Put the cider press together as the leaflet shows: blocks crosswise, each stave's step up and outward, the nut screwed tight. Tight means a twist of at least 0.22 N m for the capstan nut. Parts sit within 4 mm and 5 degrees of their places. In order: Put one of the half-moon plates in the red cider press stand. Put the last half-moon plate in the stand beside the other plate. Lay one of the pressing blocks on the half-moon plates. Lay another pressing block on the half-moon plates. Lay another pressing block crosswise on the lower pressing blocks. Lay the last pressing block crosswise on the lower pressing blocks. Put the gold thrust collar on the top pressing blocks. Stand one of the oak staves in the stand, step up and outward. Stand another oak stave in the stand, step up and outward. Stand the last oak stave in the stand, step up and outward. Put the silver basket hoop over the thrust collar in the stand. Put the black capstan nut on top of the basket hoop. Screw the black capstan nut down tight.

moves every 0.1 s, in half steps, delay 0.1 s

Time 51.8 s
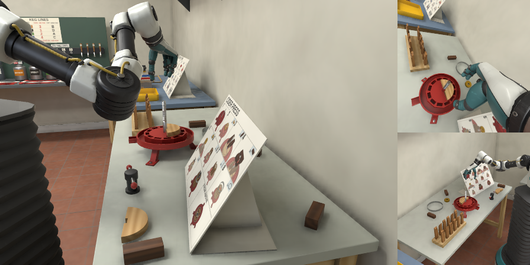C519 R464534504489599513554495584067t515506624i524588625m506588625r490540566l478540559e452531408

B437487519
B442488517
B448489516
B455491514
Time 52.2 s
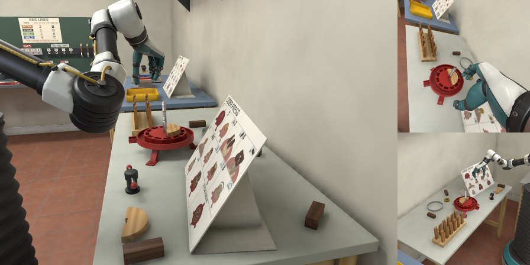C519 R454534481489599512548495587067t515506624i524588625m506588625r490540566l478540559e447531385

B463492511
B473494508
B484497505
B493499502
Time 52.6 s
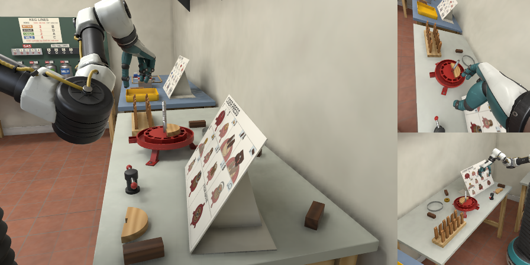C519 R450534471488599512546495589067t515506624i524588625m506588625r490540566l478540559e446532377

hold
hold
hold
hold
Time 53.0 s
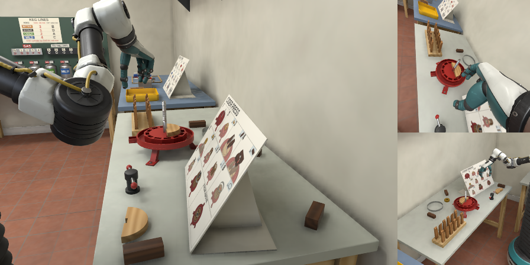C519 R450534471488599512546495589067t515506624i524588625m506588625r490540566l478540559e446531375

hold
hold
hold
hold
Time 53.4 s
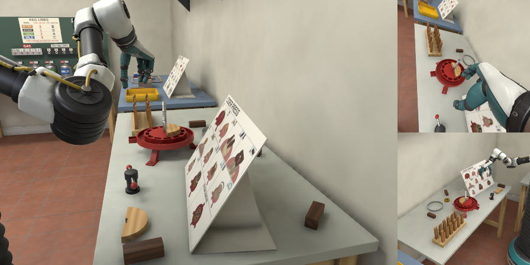C519 R450534471488599512546495589067t515506624i524588625m506588625r490540566l478540559e446531375

R497504500500494500500
R496510496500484500500
R496518490499474501500
R496524487499468501500
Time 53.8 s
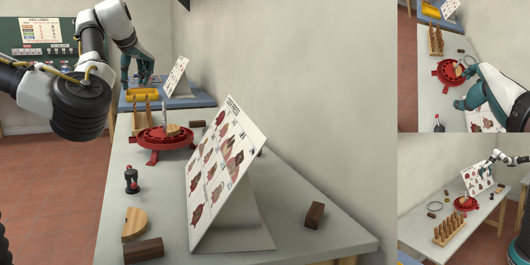C519 R450536470487599511539495592067t515506624i524588625m506588625r490540566l478540559e450523368

R496528487499464501500
R493530490499460501500e519366459
R493530490499460501500e510404485
R495532489500460500500e503468497
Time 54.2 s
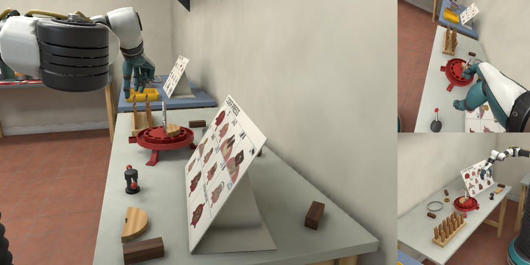C519 R449543467485599505514497599067t515506624i524588625m506588625r490540566l478540559e454498359

R495530486500460500500e499518501
R495534483499460501500e496544501
R496536476497460500500e497524500
R499534470499460499500e499502499
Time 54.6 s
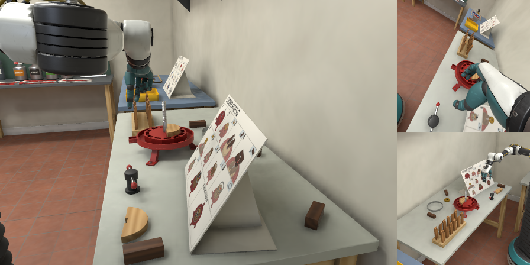C519 R449550463483599500485498599067t515506624i524588625m506588625r490540566l478540559e454503359

R499530467499460499500
R498534466500460500500
R497536467500460500500
R500536465499460499500
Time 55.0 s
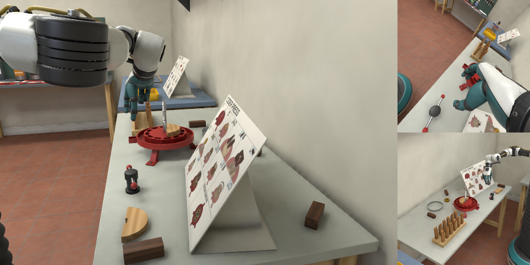C519 R449556457484599496461498592067t515506624i524588625m506588625r490540566l478540559e453505359

R501538460497460500500
R504538455499460499500
R506540451500460500500
R510540446500460500500
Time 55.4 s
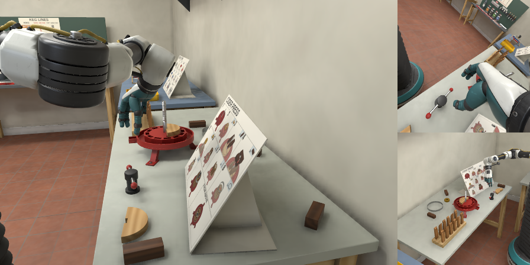C519 R450566447487599491434499575067t515506624i524588625m506588625r490540566l478540559e452512360

R510542444499460499500
R510542444499460499500
R509544445499460499500
R509544445499460499500
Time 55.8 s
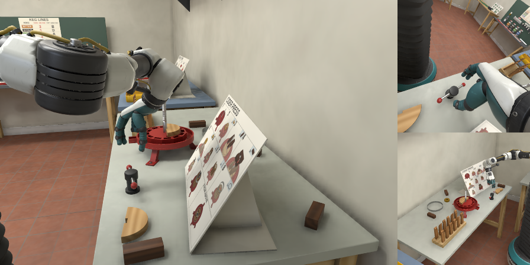C519 R452575436491599487416499554067t515506624i524588625m506588625r490540566l478540559e451516359

R510542444499460499500
R510542444500460500500
R510542444500460500500
R510542444499460499500
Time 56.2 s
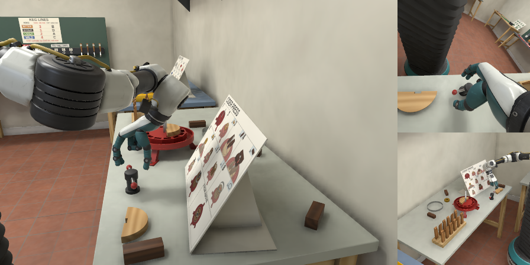C519 R455585425495599486404499528067t515506624i524588625m506588625r490540566l478540559e449522358

R510544444499460499500
R509544445499460499500
R507544446499462499500
R508544451499466499500
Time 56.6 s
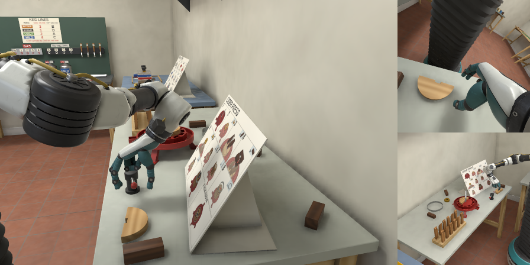C519 R458595413500599485400499499067t515506624i524588625m506588625r490540566l478540559e446528357

R507538463499474499500
R503528475499482499500
R500512489
R499502496500496500500
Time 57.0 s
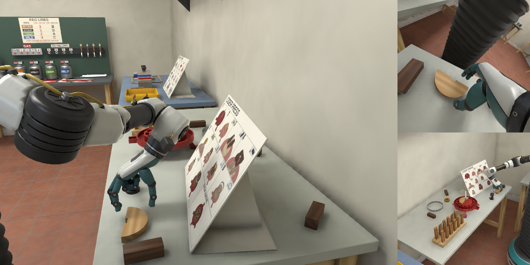C519 R459602406502599485401500483067t515506624i524588625m506588625r490540566l478540559e443532357

hold
hold
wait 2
R497508500499502499500
R499520499
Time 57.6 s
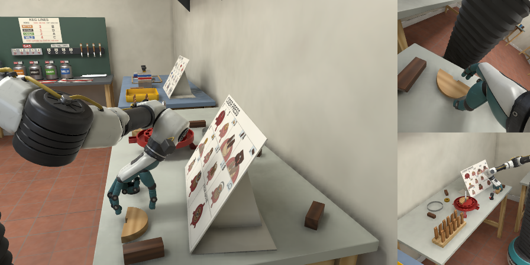C519 R459603406503599485402500481067t515506624i524588625m506588625r490540566l478540559e442534357

R499526499
R499520501501500499500
R497510500
R497502500
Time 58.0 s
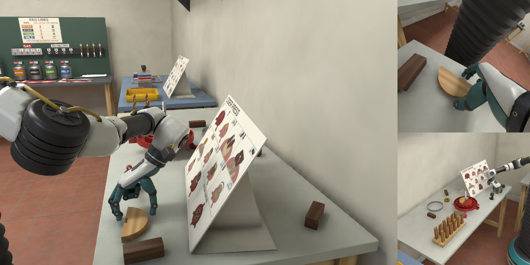C519 R460607406503599484402500482067t515506624i524588625m506588625r490540566l478540559e440538358

hold
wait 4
R499496499
hold
R500496500
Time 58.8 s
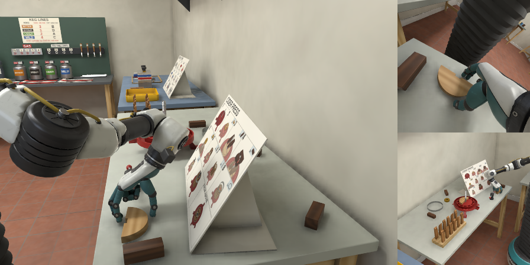C519 R460608405503599485402500482067t515506624i524588625m506588625r490540566l478540559e440538358

hold
hold
Rt500513500i500488500m500488500
hold
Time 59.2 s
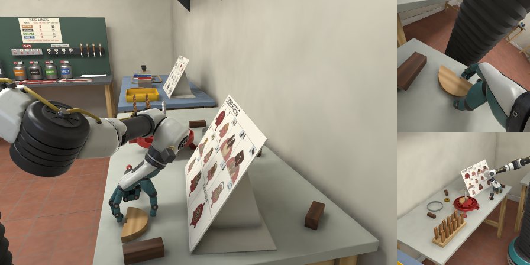C519 R460608405503599485402500482067t515506624i524588625m506587625r490540566l478540559e440538358

Rt500512500i500488500m500488500
Rt501500500i500499500m500501500
Rt501505500i500498500m500500499r500500498l501500499
Rt501511499i499496499m500498499r500500497l501500497
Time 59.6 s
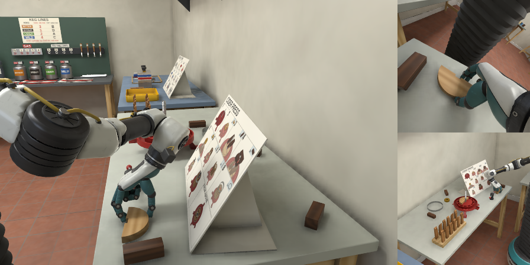C519 R460608405503599485402500482049t515514624i524579626m506578625r490540566l479539559e440538358

Rt501512498i499495499m500495499
Rt501513498i499492499m500493499r500500497l501500497
Ri500491499r500500497
Rt500512498l500500498
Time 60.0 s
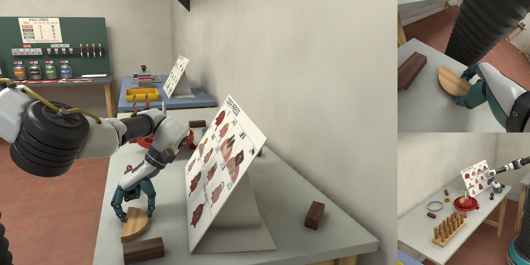C519 R460608405503599485402501482046t515516624i523578625m506577625r490540562l479540556e440538358

Rr500500497l500500498
Rt500513498i499492499l500500498
hold
Rr500501498l500501498
R497486500
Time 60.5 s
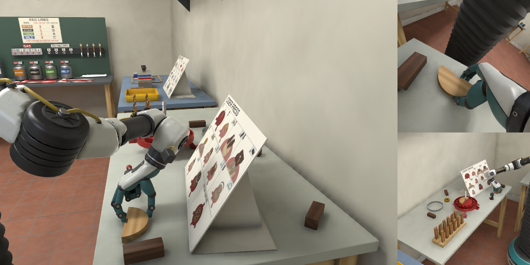C519 R460608405503599485402500482046t515516624i524578625m506577625r490540559l479540553e440538358

R497466500
R497446506500506500500t501513498r500501499l500501499
R497432517500516500500
R496434531500524500500
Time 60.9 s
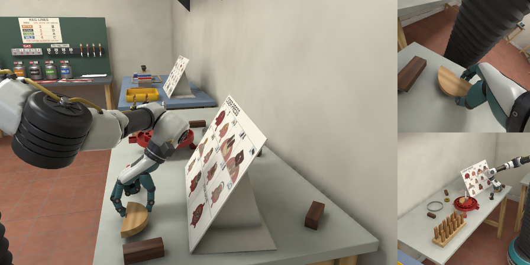C519 R460601406503599484401501485046t515516624i524578625m506577625r490541557l478541552e445528356

R496446542500532500500r500501499
R496460548500538500500
R496472548500540500500
R494480549501542501500r499501499
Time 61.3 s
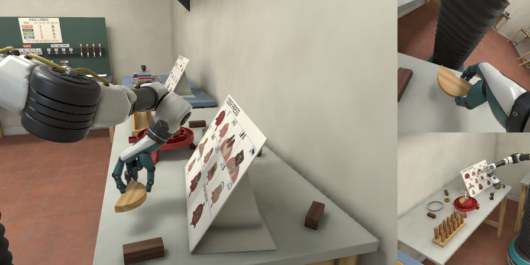C519 R459591415500599484400501508046t515516624i524578625m506577625r490542557l478541551e448523357

R494486549501542501500
R496490548500540500500
R496492548500540500500
R494492549500540500500
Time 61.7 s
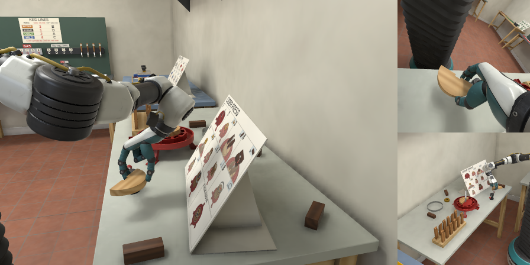C519 R458589424495599485406500534046t515516624i524578625m506577625r490542556l478542551e448524359

R494492549501540499500
R494492549501540499500
R496492548500540500500
R496492548500542500500
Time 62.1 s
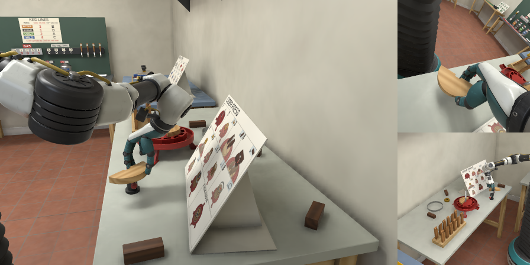C519 R458588434491599487419501559046t515516624i524578625m506577625r490543556l478542551e447525360

R496492548501540499500
R496492548501540499500
R494492549501540499500
R493492548501540499500
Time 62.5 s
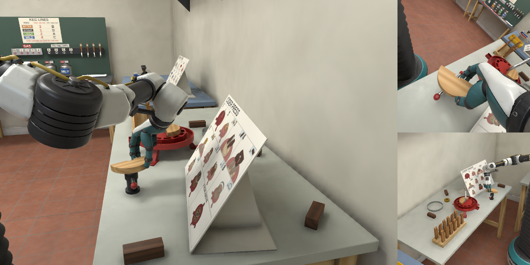C519 R457587445487599490443501582046t515516624i524578625m506577625r490543556l478542551e446528360

R494492549501540499500
R494492549500542500500
R494492549500542500500
R495492547500540500500
